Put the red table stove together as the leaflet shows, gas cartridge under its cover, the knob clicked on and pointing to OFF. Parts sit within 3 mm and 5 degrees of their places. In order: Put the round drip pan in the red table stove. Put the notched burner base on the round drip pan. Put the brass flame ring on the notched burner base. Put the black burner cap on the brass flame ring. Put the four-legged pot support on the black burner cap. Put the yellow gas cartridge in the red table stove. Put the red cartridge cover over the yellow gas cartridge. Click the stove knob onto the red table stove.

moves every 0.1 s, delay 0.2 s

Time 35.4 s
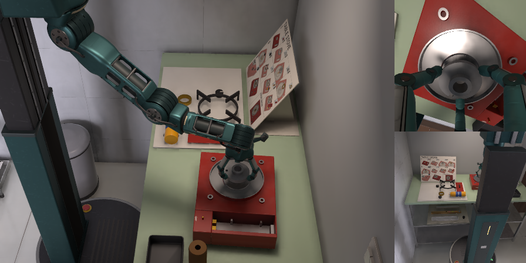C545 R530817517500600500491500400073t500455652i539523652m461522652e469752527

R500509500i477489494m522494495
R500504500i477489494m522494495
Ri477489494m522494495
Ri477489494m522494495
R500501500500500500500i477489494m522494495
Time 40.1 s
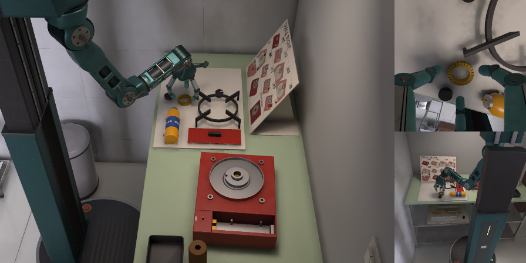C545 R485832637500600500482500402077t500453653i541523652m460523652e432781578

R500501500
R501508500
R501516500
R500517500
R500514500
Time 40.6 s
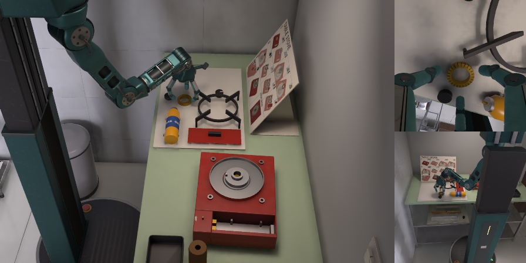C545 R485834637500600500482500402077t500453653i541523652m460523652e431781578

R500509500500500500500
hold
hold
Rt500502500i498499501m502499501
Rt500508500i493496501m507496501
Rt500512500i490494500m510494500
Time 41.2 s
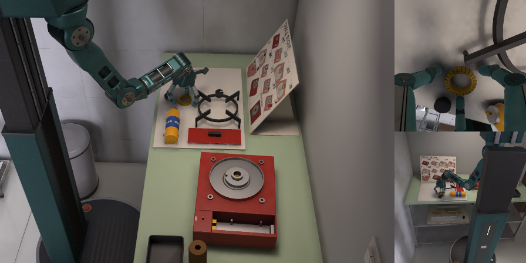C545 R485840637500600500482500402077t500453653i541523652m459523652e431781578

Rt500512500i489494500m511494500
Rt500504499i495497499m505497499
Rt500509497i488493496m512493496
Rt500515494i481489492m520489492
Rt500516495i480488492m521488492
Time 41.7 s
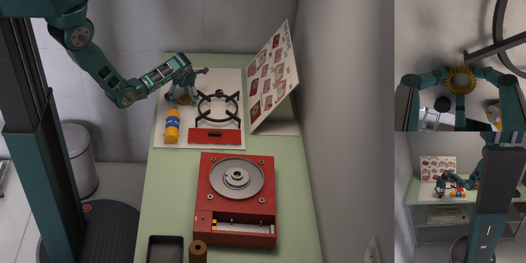C545 R485839637500600500482500402056t500464653i531518653m468518653e431781578

hold
hold
R502483494501500498500
R505467486503501494500
R509462471506501489500
R513464458509501484500
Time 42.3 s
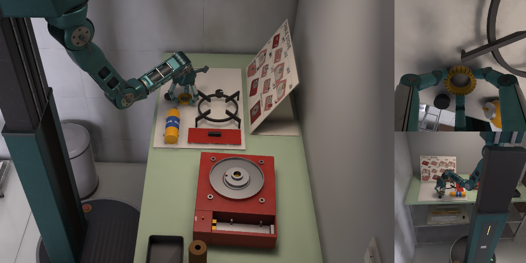C545 R486835636502600501482502402052t500466652i530517652m469518652e431782577

R516466450510502481500
R517469448510502481500
R518473447508502483500
R520477446505502485500
R521483446501503488500
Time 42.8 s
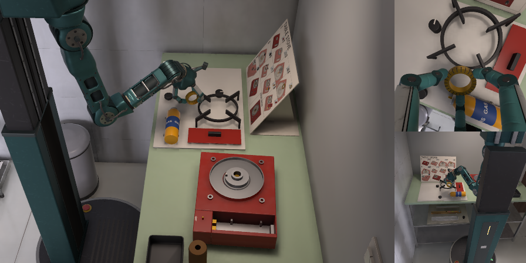C545 R494817613532593517483524404052t500466652i530517652m469518652e417787562

R521489444497503492500
R522493443494504495500
R523495443493504497500
R523497443492504498500
R523497443492504499500
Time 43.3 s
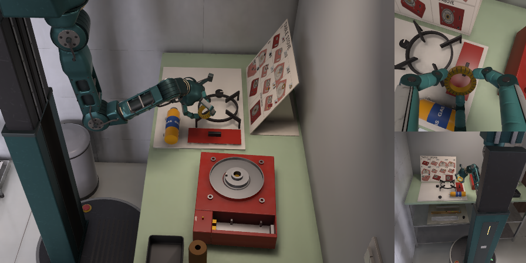C545 R506809583549586514482525405052t500466652i530517652m469518652e412788557

R523496442493504501500
R523495442494504504500
R523495442496504510500
R524496442497503516500m520487492
R524496444499502521500
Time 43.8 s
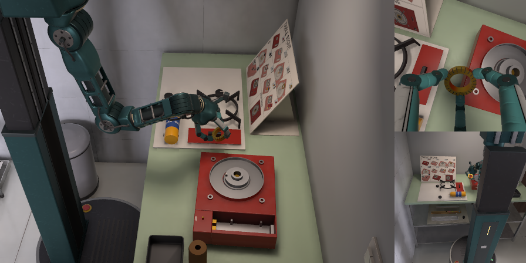C545 R517807552547588501475514404052t500466652i530517652m469518652e425786551

R524495446500502523500
R521498452500502522500m520487492
R517502460500502519500m520487492
R511508472500501514500m520487492
R505516485500501508500m520487492
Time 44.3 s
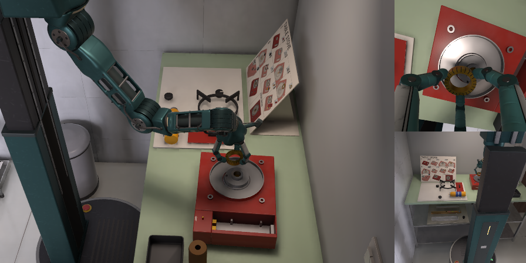C545 R528807524511599499469503405052t500466652i530517652m469518652e455768534

R501517494500500503500m520487492
R500509499m520487492
Rm520487492
Rm520487492
Rm520487492
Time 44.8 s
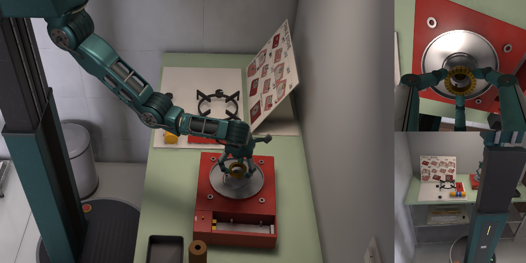C545 R530812517500600500468500405052t500466652i530517652m469518652e465758528

R500502500m520487492
R500507500m520487492
R500511500m519486492
R500512500m519486492
R500510500m519486492
R500509500m519486492
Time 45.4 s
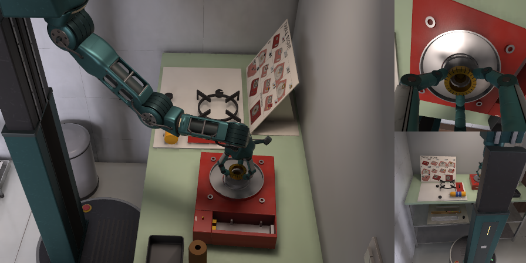C545 R530815517500600500468500405052t500466652i530517652m469518652e464758529

R499506500m519486492
Rm519486492
Rm519486492
R500502500m519486492
Rm519486492
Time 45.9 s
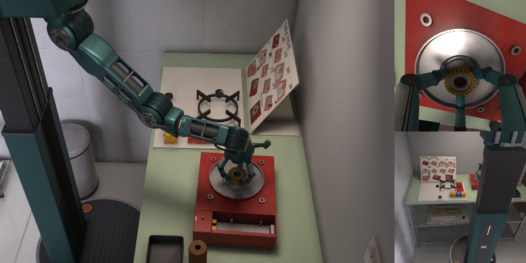C545 R530819517500600500468500405052t500466652i530517652m470518652e464758529

Rm519486492
Rt500508498i490494497m510493497
R500501500t500501500i499500500m501500500
Rt500499500i501500500m499500500
R500501500t500498500i501501500m499501500
R500497500t500498500i502501500m499501500
R500491500t500498500i502501500m498501500
R500486500t500495500i505503500m495503500
R499485501t500495500
R499488500m497502500
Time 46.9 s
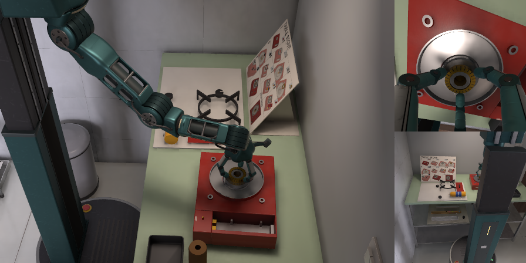C545 R530816517500600500468500405059t500462652i533519652m467519652e464758529

R500494500
hold
hold
R493501514500497494500t500502500i498499500m502499500
R485501529499493487500t500505500i496498500m504498500
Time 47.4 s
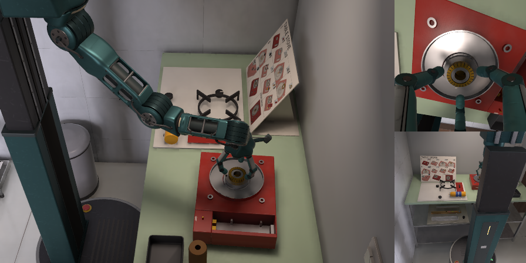C545 R530813517500600500468500405068t500458652i537521652m463521652e464758529

R477502541498490483500
R473501548497488480500t500505500i496498500m504498500
R471502552497487479500t500504500i496498500m504498500
R470503555497486481500
R470503556497486484500t500502500i497498500m503498500
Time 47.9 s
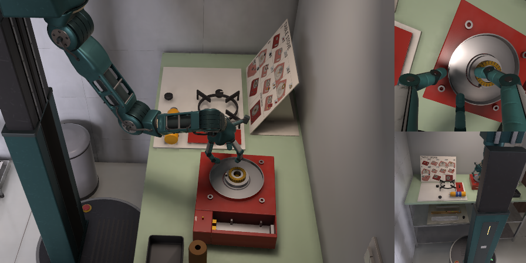C545 R521813535527596498484503401058t500464652i532519652m467519652e447776540

R470503557498486487500t500508498i490494497m509495497
R471502556499485492500t500501500i499499500m501499500
R472502555500485497500t500498501i502501501m499501501
R472502555501485500500
R472502555502485502500
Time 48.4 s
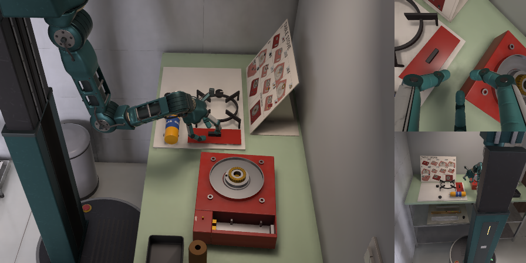C545 R506814565549587504510499401045t500469652i526515651m473516651e420787554

R472502555502485502500
R473502555502485502500
R473502555501485503500
R473504555498485505500
R474507555495486509500
